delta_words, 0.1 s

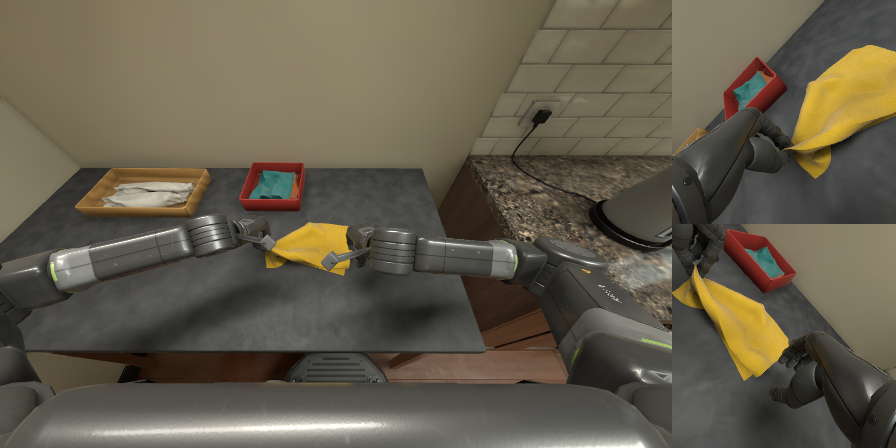R 52 511 288, -1 100 2, -24 -2 97, 38, tips 15 20 125, 21 73 126, 4 73 126, -13 74 122, -27 75 109. L -201 545 337, 1 100 0, -18 0 -98, 0, tips 16 -38 125, 22 -51 126, 9 -51 127, -12 -47 122, -27 -49 109. Base. Head 0 53. Camera 593, 0 80 60, 100 0 0

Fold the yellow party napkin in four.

R left 22 down 13 away 8 tipaway 1 cw 4 close 1t500500499i500500500m500500500r500500500l500500500 L right 0t504463480i497522489m497512493r500500500l500500500 B500500500
